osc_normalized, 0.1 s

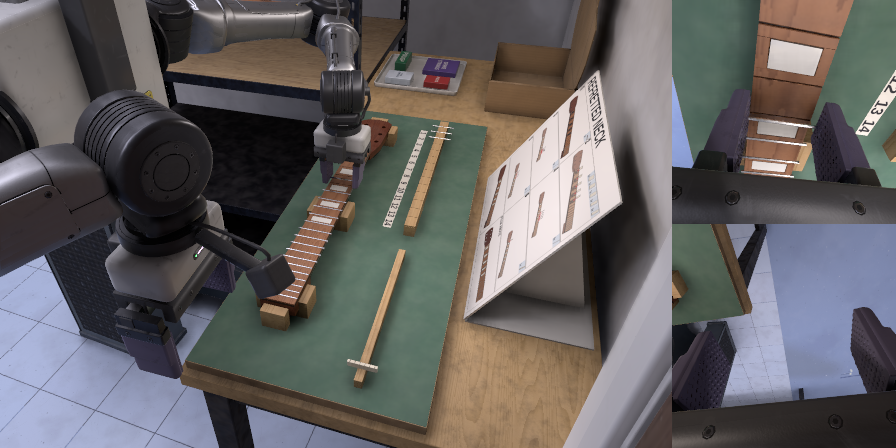R 380 -301 274, 0 0 -100, 0 -100 0, 94. L 367 247 81, 0 0 -100, 100 -2 0, 49. Base. Camera 606 -572 638, -23 75 -62, 96 29 -1

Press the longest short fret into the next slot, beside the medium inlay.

[0.000, 0.000, 0.000, 0.000, 0.000, 0.000, -1.00, -0.002, -0.001, 0.000, 0.000, 0.000, 0.000, 0.19, 0.000, 0.000, 0.000]
